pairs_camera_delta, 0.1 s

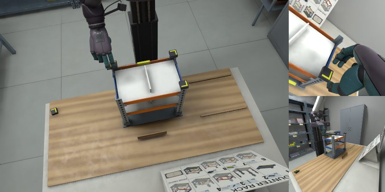R -138 -145 846, 6 48 88, 18 86 -48, 43, tips 15 18 125, 24 75 125, 6 75 125, -10 41 64, -22 39 59. Base. Camera 992, -5 -47 -88

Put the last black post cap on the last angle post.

position x=-45 y=+7 z=-11 rotation rx=+0.6 ry=+4.7 rz=+8.8 grip=+1 thumb thumb_x=+0 thumb_y=-1 thumb_z=+0 middle middle_x=+0 middle_y=+0 middle_z=+0 ring ring_x=+0 ring_y=+0 ring_z=+2 little little_x=+0 little_y=+0 little_z=-1 | base forward=+0 left=+0 turn_left=+0.0
